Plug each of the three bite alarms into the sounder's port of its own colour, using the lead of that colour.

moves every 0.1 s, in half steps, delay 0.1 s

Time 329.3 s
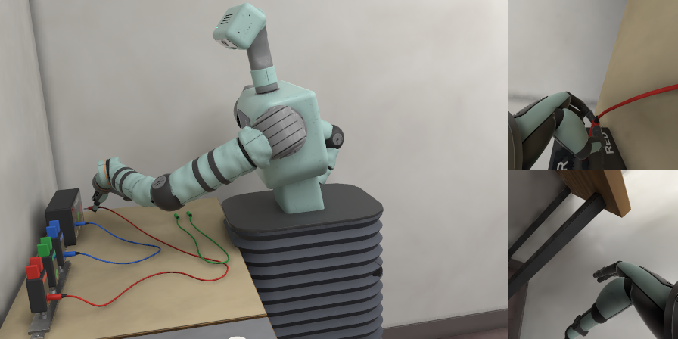C514 R487680685464591520421458544080t513490603i518589604m503590605e557589688 L368624633447585504517515403003t515472590i516452592m506462552e443589555

L495496496
L495496496
L496496499
hold
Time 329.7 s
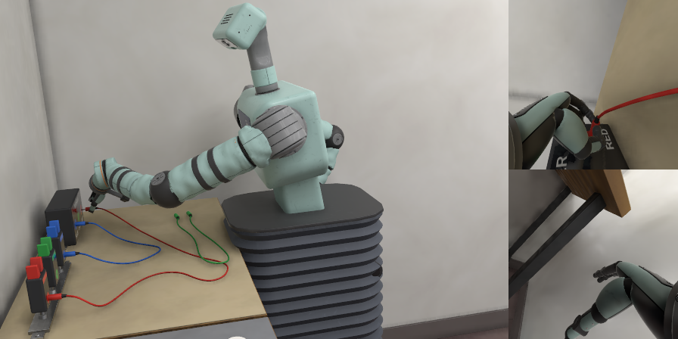C514 R487680685464591520421458544080t513490603i518589604m503590605e557589688 L366624632448585504517515403003t515472590i516452592m506462553e442588556

hold
hold
Lt501492497i501507496m500501500
L500496500t501489495i502510494
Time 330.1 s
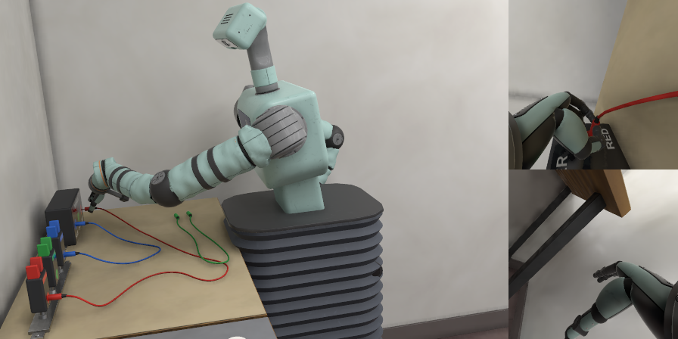C514 R487680685464591520421458544080t513490603i518589604m503590605e557589688 L366624632448585504517515403003t515472590i516452592m506462553e442587556

L498496499
L494496498e494488500
L493496496t500488494i499510493e492484500
L491498495t500486493i499512492e494486500
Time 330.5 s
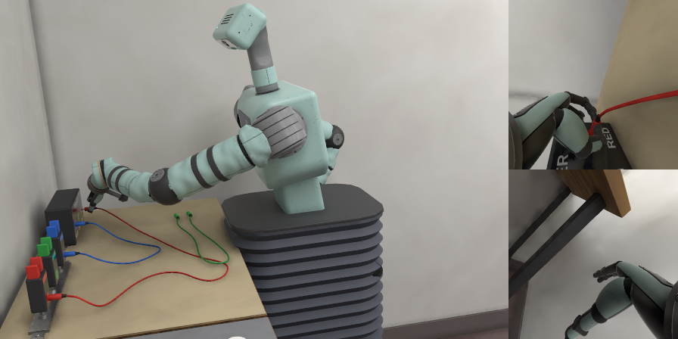C514 R487680685464591521421458544080t513490603i518589604m503590605e557589688 L365624632447585504517515403002t517472590i520453591m506463553e442586556

L491498495t500484491i499514491e497488503
L492498493t502482490i502516489
L490496491t502480488i504518487
L490498491t502478486i504519485
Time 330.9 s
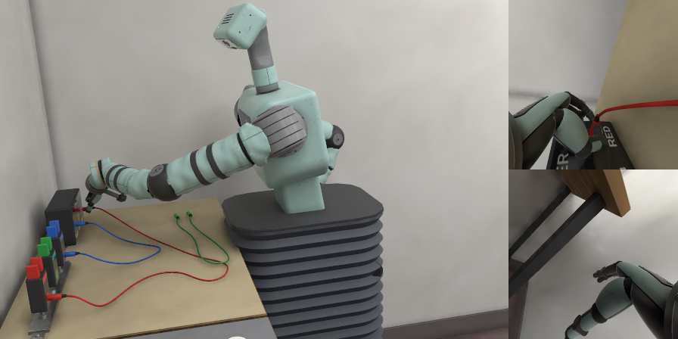C514 R487680686464591520421458544080t513490603i518589604m503590605e557589688 L364624632447585505517516403002t517472590i516453591m506463553e441584557

L488500490
L488498490
L489498488t499479487e494486500
L489500488e494484500
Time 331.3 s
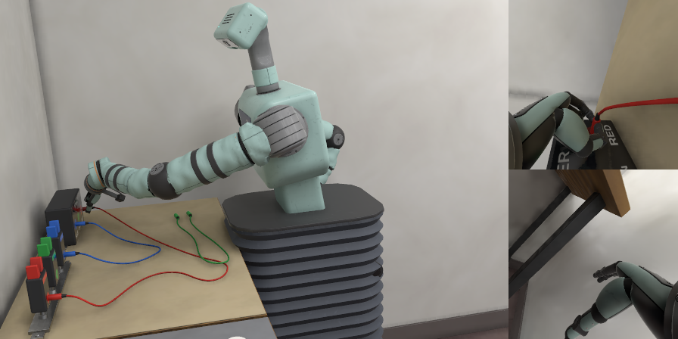C514 R487680686464591520421458544080t513490603i518589604m503590605e557589688 L363624632447585505516516403001t519471590i516452591m506463553e441583558

L486500490e497490503
L488500490e499494504
L494498492
L500498494
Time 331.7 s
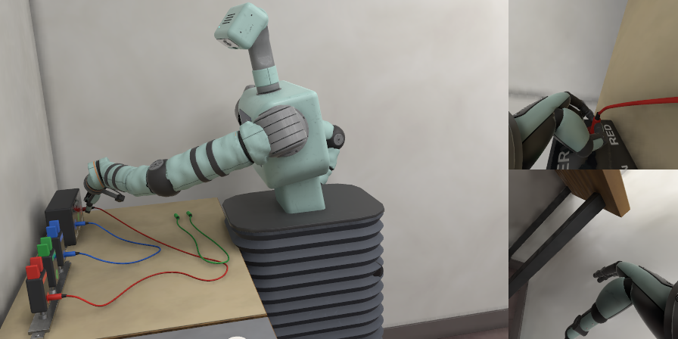C514 R487680686464591520421458544080t513490603i518589604m503590605e557589688 L363624632447585505516516403001t519471590i516452591m506463553e440581558

L502500494
hold
L500498494
hold
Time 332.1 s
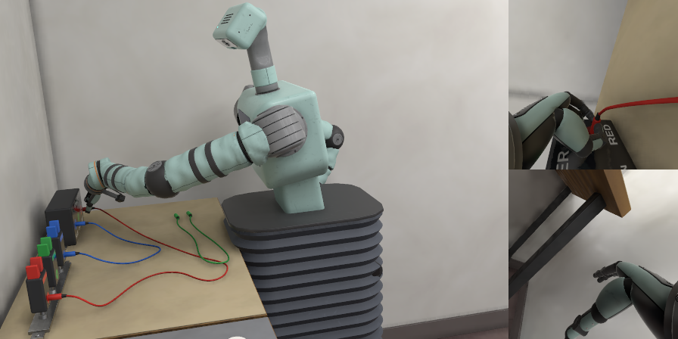C514 R487680685464591520421458544080t513490603i518589604m503590605e557589688 L363624632447585505517516403001t518471590i515452592m506463553e440582557

hold
L498498493
L498498491
L497498491
L493498490
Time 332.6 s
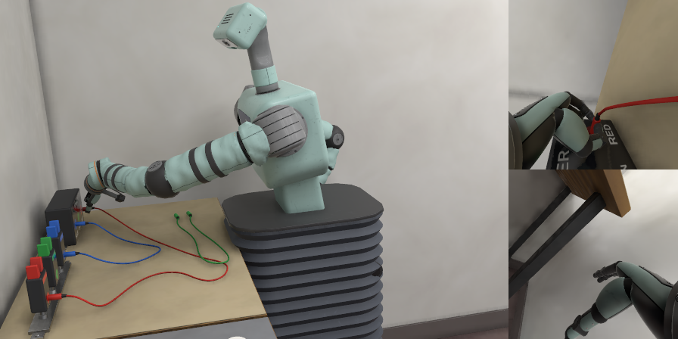C514 R487680686464591520421458544080t513490603i518589604m503590605e557589688 L363624632447585505517516403001t518471590i515452592m506463553e440582556

L491498489
hold
L491498489
L489498488
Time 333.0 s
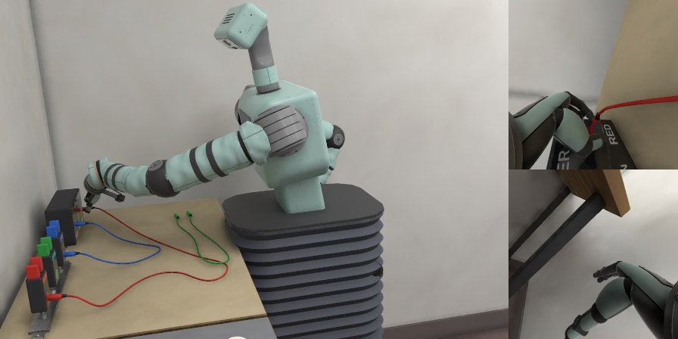C514 R487680686464591520421458544080t513490603i518589604m503590605e557589688 L363624632447585505516516403001t518471590i516452592m506463553e440582557

L488498490
hold
L492498491
L494500492
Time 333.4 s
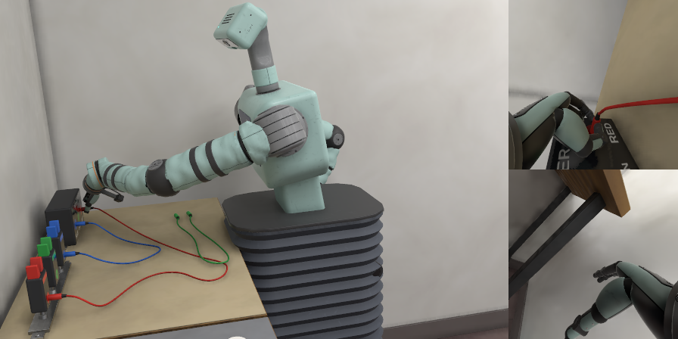C514 R487680686464591520421458544080t513490603i518589604m503590605e557589688 L362624632447585505516516403001t518471590i516452592m506463553e440581557

L494500492
L495500490
L493500488
hold
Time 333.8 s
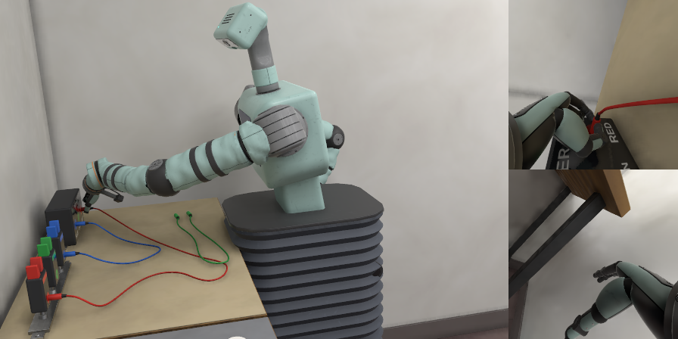C514 R487680686464591520421458544080t513490603i518589604m503590605e557589688 L362624632447585505516516403001t518471590i516452592m506463553e440581558

L498498491
L502498494
L504498495
hold
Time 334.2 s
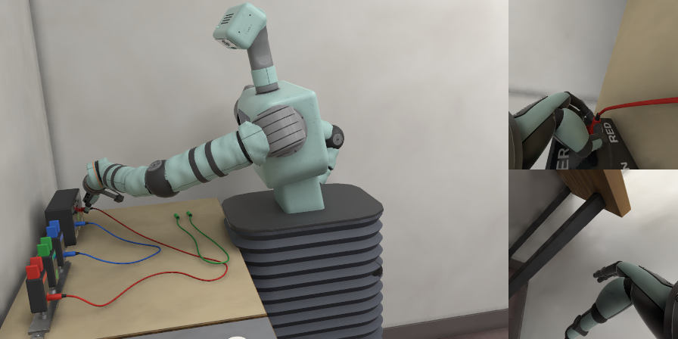C514 R486680685464591520421458544080t513490603i518589604m503590605e557589688 L362624632447585505517516403001t517471590i515452592m506463553e440581557

hold
L501496496t501484490i504517488
Lt500494497i501506497
Lt500501500i500499500
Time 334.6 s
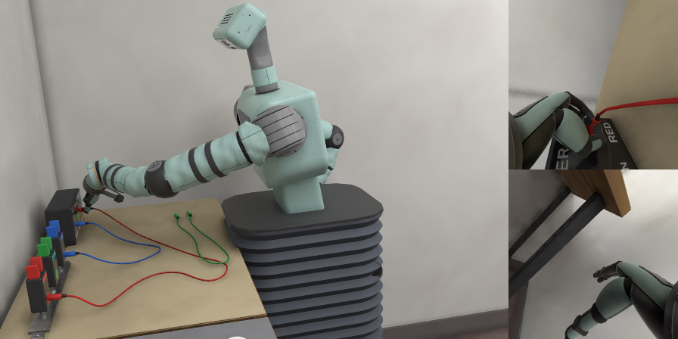C514 R487680686464591520421458544080t513490603i518589604m503590605e557589688 L362624632448585505517516403001t517471590i515452593m506463553e440582557

Lt500502500
Lt500503500i500498500
Lt500503500i500498500
Lt499506500i499494499m500500501
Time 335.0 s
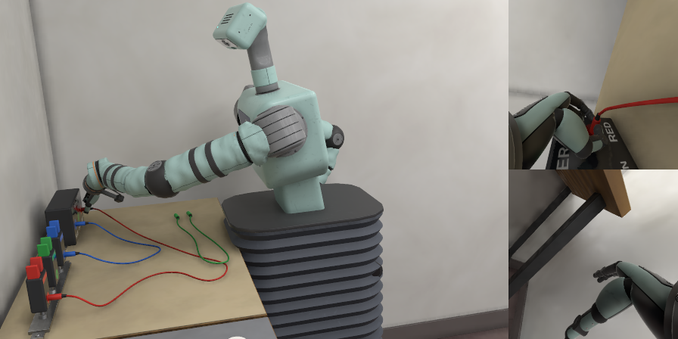C514 R487680685464591520421458544080t513490603i518589604m503590605e557589688 L362624631447585504517515403004t517473590i515449593m506463553e440581557

Lt498505500i499492498m500501505
Lt498503500i499495499m500501506
Lt498501500i500498500m500501506
Li500501500m500500505
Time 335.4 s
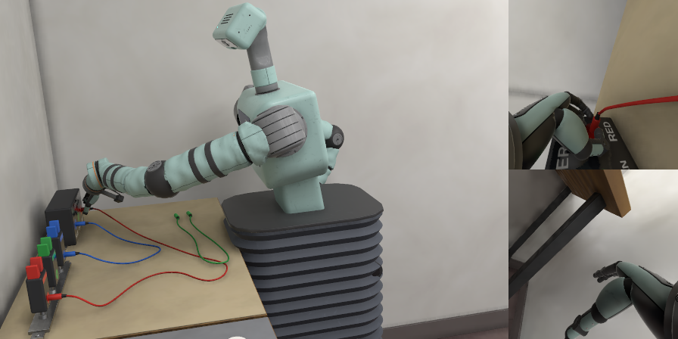C514 R487680685464591520421458544080t513490603i518589604m503590605e557589688 L362624631448585504517515403012t516477590i514443591m506464558e440581557

hold
hold
hold
L504492499
L515478498
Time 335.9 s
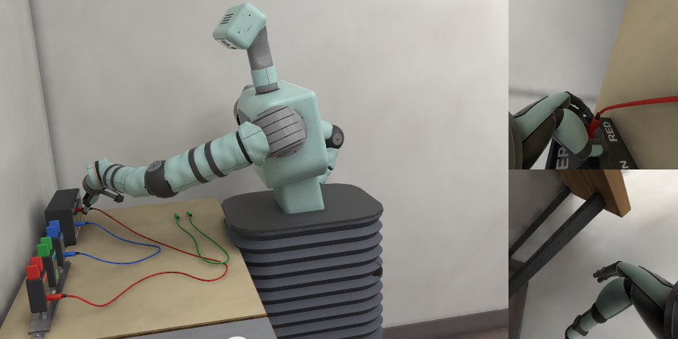C514 R487680685464591520421458544080t513490603i518589604m503590605e557589688 L362624631448585504517515403011t515478590i514444591m506464562e440581557

L534464499
L558454502500502500500
L577452506499508502500
L582468503499520504500
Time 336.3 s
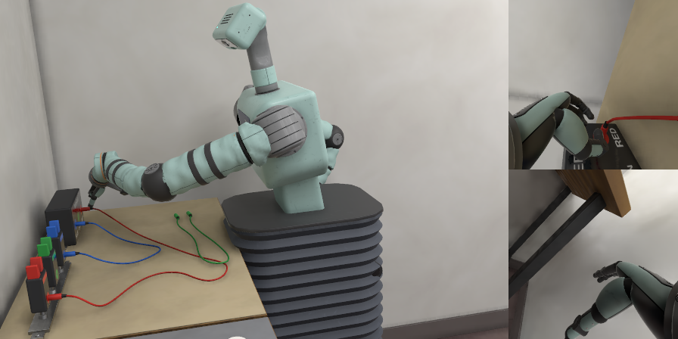C514 R487680685464591520421458544080t513490603i518589604m503590605e557589688 L369617632447585504517515403011t515478590i514444591m506464562e439582549

L580488496499532504500
L571500494499536504500
L563504491499538504500
L559508490498538506500
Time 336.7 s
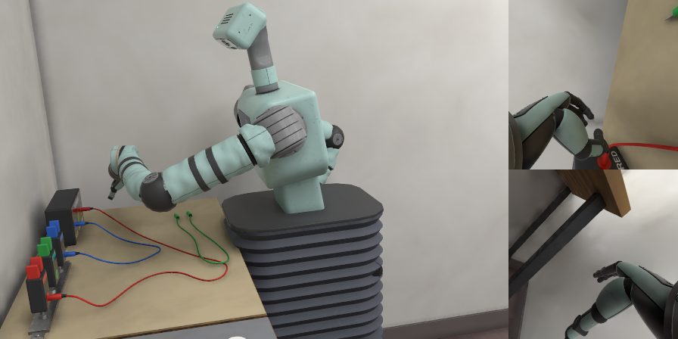C514 R487680685464591520421458544080t513490603i518589604m503590605e557589688 L386614632446583514496515401011t515478590i514444591m506464562e440584538

L557508492498538506500
L557508492499538504500
L557506492499538504500
L557506492498538506500
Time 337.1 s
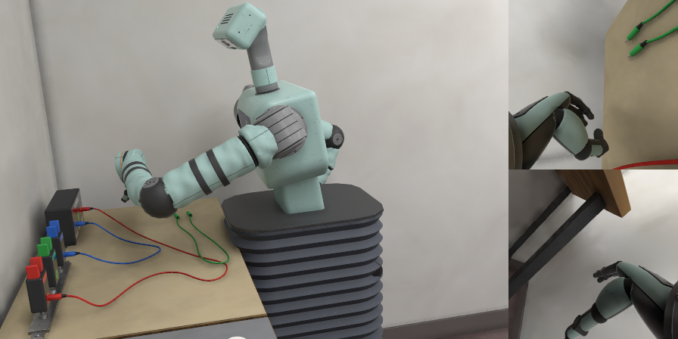C514 R487680685464591520421458544080t513490603i518589604m503590605e557589688 L398616631448580528468512406011t515478590i514444591m506464562e442585531

L557508492498538506500
L557508492498538506500
L557506492498538506500
L557506492498538506500
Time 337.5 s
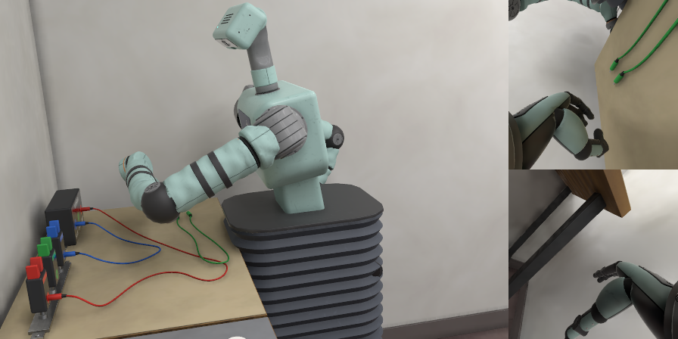C514 R487680685464591521421458544080t513490603i518589604m503590605e557589688 L411618629454578541442509419011t515478590i514444591m506464562e443587527

L556506494498538506500
L556506494498538506500
L556506494498538506500
L550506494499534504500
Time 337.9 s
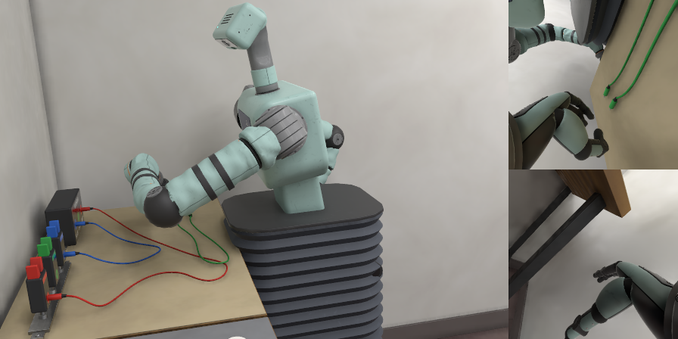C514 R487680685464591521421458544080t513490603i518589604m503590605e557589688 L425620628464577553419504441011t515478590i514444591m506464562e445589525

L543506494497530503500
L535504496497524503500
L528500498499518502500
L517498499499510502500
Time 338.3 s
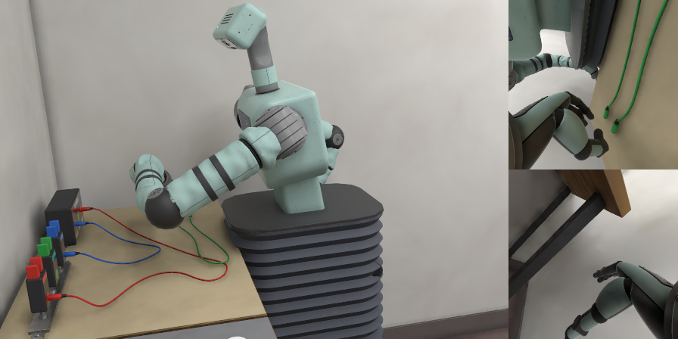C514 R487680685464591521421458544080t513490603i518589604m503590605e557589688 L433621627473577558410500457011t515478590i514444591m506464562e445589525

L507498498500504500500
hold
hold
L497510512
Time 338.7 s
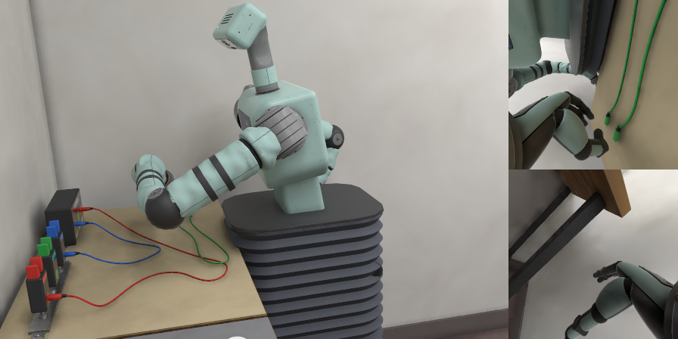C514 R487680685464591521421458544080t513490603i518589604m503590605e557589688 L435622627476577559408500462011t515478590i514444591m506464562e445590525

L493524525
L488534532
L486538533499498502500
L490534526
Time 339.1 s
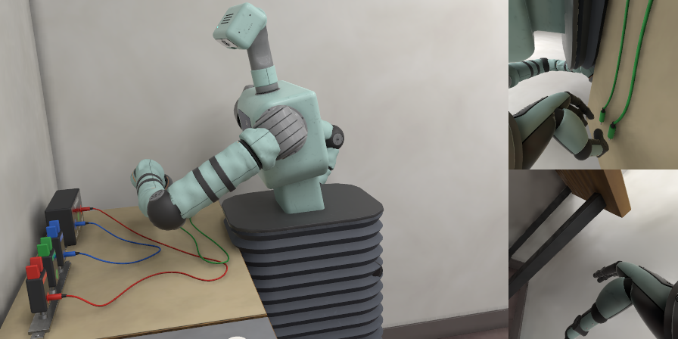C514 R487680685464591521421458544080t513490603i518589604m503590605e557589688 L433627631476577559408501462011t515478590i514444591m506464562e445592531

L495528515t500497500i500503500
L498524508t500495500i501505500
L499518504
L501508502i501505500
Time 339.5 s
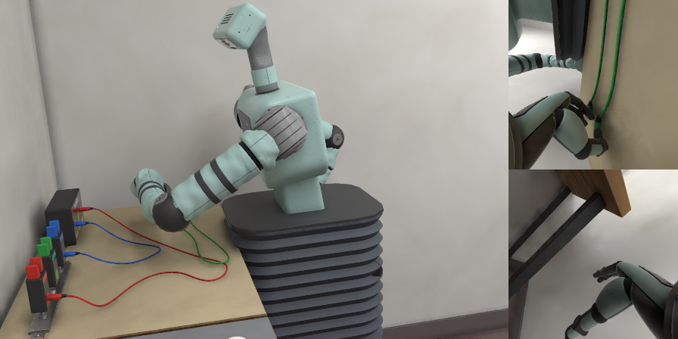C514 R487680685464591520421458544080t513490603i518589604m503590605e557589688 L431634636475577559408500461008t515476590i515446591m506464562e447596536

Li500505500
hold
Lt500498500i500504500
Lt501497500i501505500
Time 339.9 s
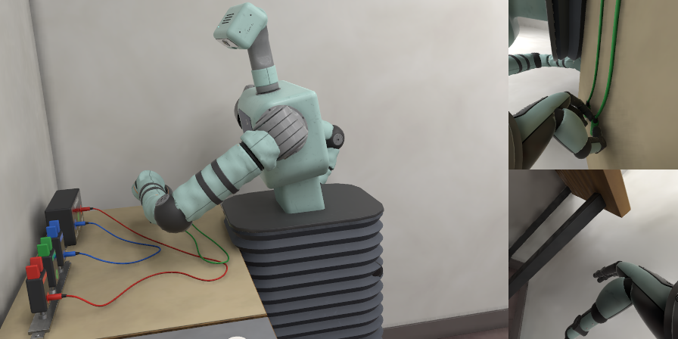C514 R487680685464591521421458544080t513490603i518589604m503590605e557589688 L431635636475577559408500461004t514473590i515450591m506464562e447597537

Lt501502500
Lt501500499i500501499
Lt501496498i501504498m500500499
Lt501491496i501507496m500500497
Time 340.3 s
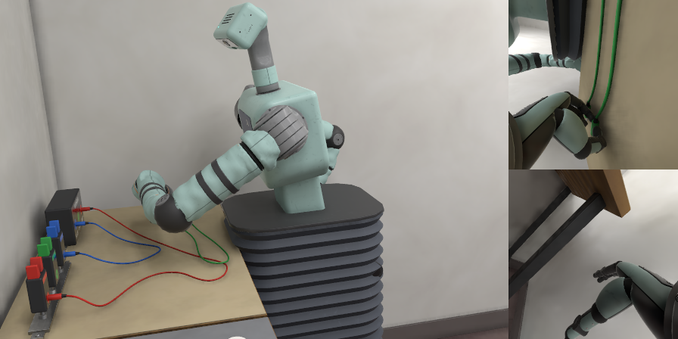C514 R487680685464591521421458544080t513490603i518589604m503590605e557589688 L431635636475577559408500461004t515473590i515451592m506464562e447597537

Lt501490496i502509496
Lm500500497
Lm500500497
Li501510496
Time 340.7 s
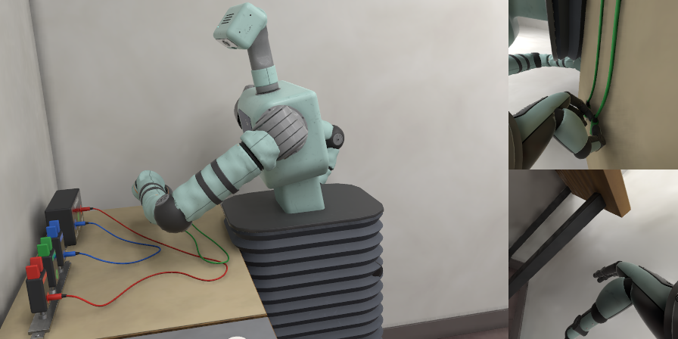C514 R487680686464591520421458544080t513490603i518589604m503590605e557589688 L431635636475577559408500461001t515471590i516450591m506464558e447597537

Lm500500497
L499498496
L499488498
L497478495t501491496i502510495m500500498
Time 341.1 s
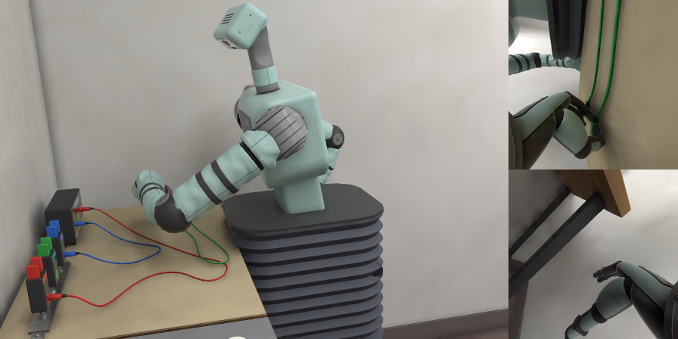C514 R487680685464591521421458544080t513490603i518589604m503590605e557589688 L431635636475577559408500461001t514471590i515451592m506463555e447596537

L496468484502496499500t501493497i502508496
L492464464502488499500t501496498i501505497m500499498
L485464439503480497500
L481466423506476495500i500506497
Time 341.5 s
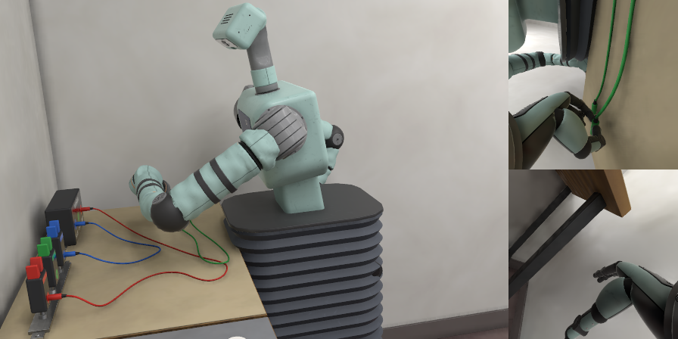C514 R486680686464591520421458544080t513490603i518589604m503590605e557589688 L429630632473576558410501457002t514471590i516451592m506463554e446594532

L477466414507474496500t500494498i501506497
L474464411506472495500t500492497i501507496e528482410
L474466411506470495500t501491496i502508495
L476470412506470493500i502509495
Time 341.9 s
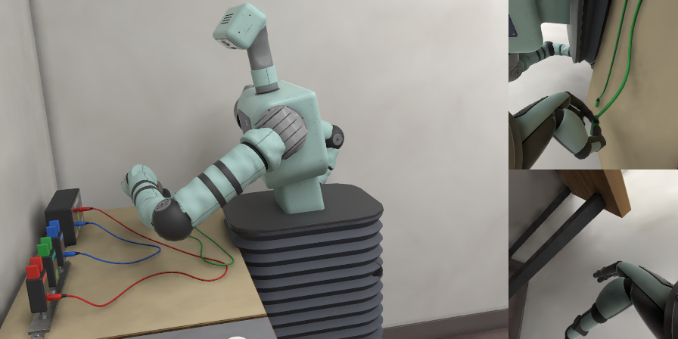C514 R487680685464591521421458544080t513490603i518589604m503590605e557589688 L423622614463575555421506439002t514472590i515452592m506463553e451591513

L475474409506470493500t501490495
L473480409506470495500i501510494
L473486407506470495500
L473488407507470496500
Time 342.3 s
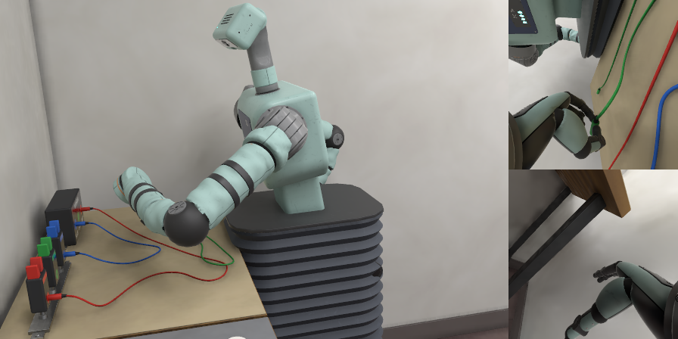C514 R487680685464591521421458544080t513490603i518589604m503590605e557589688 L417617593454574549437512423002t514472590i515452592m506463553e462588496

L473490409507470496500
L473492407506470495500
L473492409506470495500
L473490409506468495500e548478464
